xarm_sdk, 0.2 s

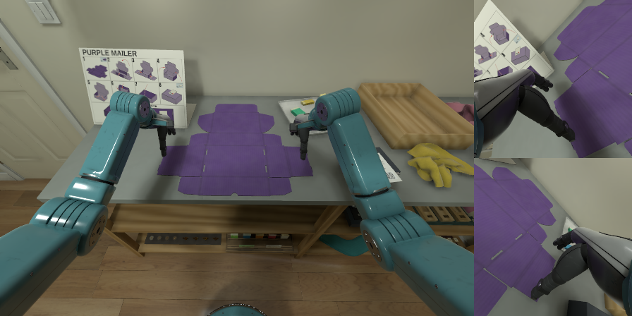R 601 -200 908, -5 -2 -100, 100 2 -5, 96, tips 15 -12 123, 21 106 124, 4 106 125. L 644 244 873, -9 0 -100, -100 0 9, 96, tips 15 12 123, 21 -106 124, 4 -106 125. Base. Head 0 49. Camera 151 0 1347, 66 0 -75, 0 -100 0
right.set_servo_cartesian([600.6, -200.2, 908.1, -176.9, 0.9, 91.3])
right.set_gripper_position(850)
right.move_thumb(15.1, -12.1, 123.1)
right.move_index(21.2, 105.7, 124.2)
right.move_middle(4.1, 106.4, 125.3)
left.set_servo_cartesian([644.1, 243.5, 873.2, 175.1, -0.1, -89.7])
left.set_gripper_position(850)
left.move_thumb(15.2, 12.0, 123.1)
left.move_index(21.2, -105.7, 124.2)
left.move_middle(4.1, -106.2, 125.3)
base.move(0.0, 0.0, 0.0)
head.move(0.0, 48.6)

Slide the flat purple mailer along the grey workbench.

right.set_servo_cartesian([595.4, -203.0, 903.7, -175.0, -0.1, 90.1])
right.move_thumb(15.0, -12.0, 123.1)
right.move_index(21.2, 105.6, 124.3)
right.move_middle(4.0, 106.3, 125.3)
left.set_servo_cartesian([644.2, 243.6, 873.3, 175.1, -0.1, -89.7])
base.move(0.0, -0.1, 0.0)
